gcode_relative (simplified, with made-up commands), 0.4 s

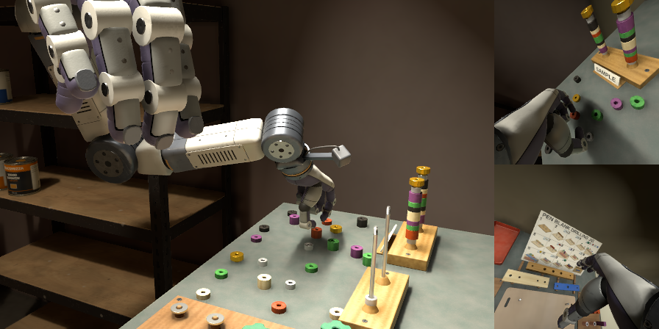R 633 53 355, 0 0 -100, 100 0 0, 96, tips 15 -12 123, 21 106 124, 4 106 125, -13 107 122, -28 104 102. L 348 614 39, 1 -1 -100, 16 -99 1, 18, tips 17 -24 107, 17 -70 107, 6 -44 74, -10 -40 66, -21 -39 60. Camera 870 -72 387, -70 67 -25, 69 72 0

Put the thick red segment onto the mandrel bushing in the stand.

T2 G91 G1 X-18.7 Y22.9 Z-9.7 A0.0 B0.0 C3.2 S17.7
